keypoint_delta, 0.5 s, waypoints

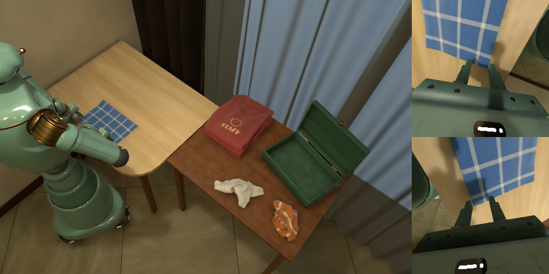R -515 1573 958, 24 93 29, 62 -37 69, 38. L -715 1573 1123, 24 93 28, -61 37 -70, 38. Base. Camera 1615, 1 84 54, 100 -2 0

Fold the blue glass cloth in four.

R527472546441511433502515502 L542472534442511434504515502 B500500500
